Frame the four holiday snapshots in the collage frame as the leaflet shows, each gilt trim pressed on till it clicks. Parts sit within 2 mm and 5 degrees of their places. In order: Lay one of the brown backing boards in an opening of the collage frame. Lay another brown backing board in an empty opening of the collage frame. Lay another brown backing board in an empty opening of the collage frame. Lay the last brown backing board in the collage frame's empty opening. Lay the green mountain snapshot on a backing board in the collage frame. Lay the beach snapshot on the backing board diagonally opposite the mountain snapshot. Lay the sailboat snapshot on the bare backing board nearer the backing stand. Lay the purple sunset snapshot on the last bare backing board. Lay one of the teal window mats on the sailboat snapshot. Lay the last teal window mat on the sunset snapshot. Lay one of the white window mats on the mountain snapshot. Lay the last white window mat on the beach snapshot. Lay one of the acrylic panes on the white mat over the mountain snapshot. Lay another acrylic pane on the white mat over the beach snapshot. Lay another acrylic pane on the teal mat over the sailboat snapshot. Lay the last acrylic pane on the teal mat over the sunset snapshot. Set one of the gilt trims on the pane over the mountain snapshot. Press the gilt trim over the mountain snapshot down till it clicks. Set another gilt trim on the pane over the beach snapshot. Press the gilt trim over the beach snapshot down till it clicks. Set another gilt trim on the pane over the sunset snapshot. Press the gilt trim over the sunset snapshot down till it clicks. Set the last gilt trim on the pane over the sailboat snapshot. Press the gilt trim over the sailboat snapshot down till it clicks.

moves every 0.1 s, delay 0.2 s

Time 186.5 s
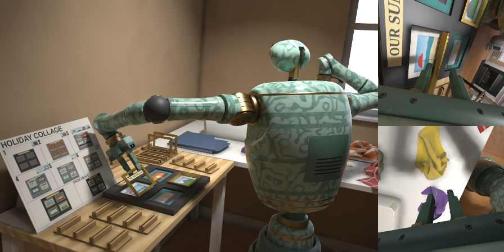C514 R671578692500600499510500400026e729560670 L460630578560576474569435468035e479562550

L495503503503500506500
L490509506503500508500
L487514507504499510500
L490518505505499510500
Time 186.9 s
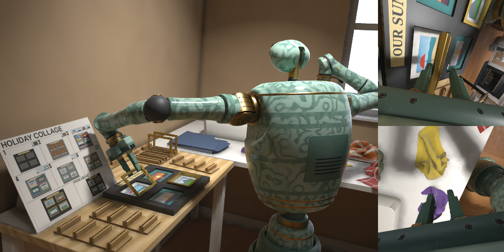C514 R671578692500600499510500400026e729560670 L459631579556579476571438467035e480562549

L495518502505500510500
L499518500504500509500
L500516500504500509500
L496510502504500508500
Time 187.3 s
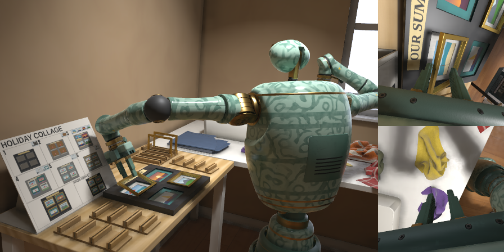C514 R671578692500600499510499400026e729560670 L455638581545587481579451464035e480561548

L493501503504500507500
L497489501504500508500
L505481499504500509540e514484477
L511482497505500511540e518484472
